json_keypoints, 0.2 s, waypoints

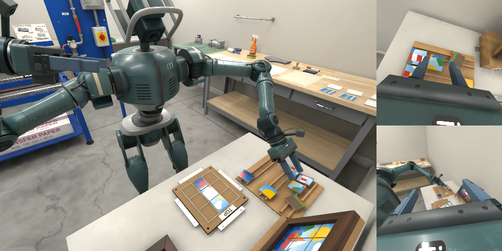R 358 -227 488, 31 94 -17, 94 -27 23, 110. L 613 310 77, 73 9 -67, 13 -99 1, 51. Base. Camera 786 -275 603, -69 44 -57, 53 84 1
{"right": {"points": [321.2, -339.2, 507.7, 297.1, -209.4, 473.1, 418.9, -243.9, 502.7]}, "left": {"points": [524.8, 300.0, 157.7, 617.3, 275.1, 77.1, 608.3, 345.8, 76.4]}, "base": [0.0, 0.0, 0.000]}

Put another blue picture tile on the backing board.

{"right": {"points": [321.2, -339.0, 507.7, 297.1, -209.2, 473.0, 418.8, -243.8, 502.7]}, "left": {"points": [536.0, 343.9, 145.0, 630.1, 319.9, 65.9, 620.5, 390.5, 65.2]}, "base": [-0.2, 0.0, 0.000]}
